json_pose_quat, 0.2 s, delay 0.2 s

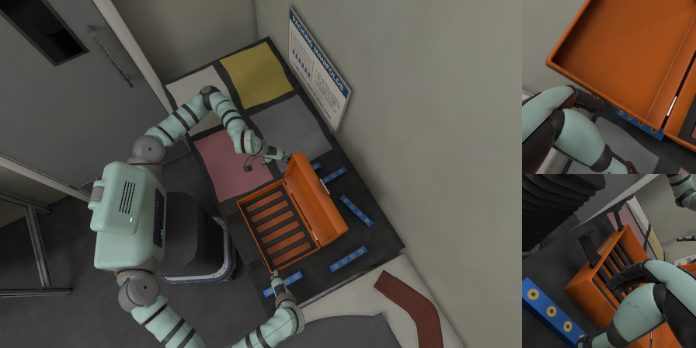R 511 -242 123, 17 7 -98, -36 93 0, 66, tips 13 1 105, 18 79 105, 4 79 105. L 527 193 194, 0 0 -100, -100 0 0, 81, tips 13 10 103, 18 -89 104, 3 -89 105. Base. Camera 524 -245 1319, -5 33 -94, 100 -6 -7
{"right": {"position": [0.511, -0.242, 0.123], "rotation": [0.089, -0.180, 0.979, 0.019], "gripper": 0.066, "thumb": [0.013, 0.001, 0.105], "index": [0.018, 0.079, 0.105], "middle": [0.004, 0.079, 0.105]}, "left": {"position": [0.527, 0.193, 0.194], "rotation": [0.001, 0.708, -0.707, -0.001], "gripper": 0.081, "thumb": [0.013, 0.010, 0.103], "index": [0.018, -0.089, 0.104], "middle": [0.003, -0.089, 0.105]}, "base": [0.000, 0.000, 0.000]}

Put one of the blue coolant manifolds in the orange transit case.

{"right": {"position": [0.513, -0.240, 0.100], "rotation": [0.085, -0.205, 0.975, 0.019], "gripper": 0.056, "thumb": [0.013, 0.004, 0.105], "index": [0.018, 0.073, 0.106], "middle": [0.004, 0.070, 0.105]}, "left": {"rotation": [0.000, 0.708, -0.707, 0.000]}}
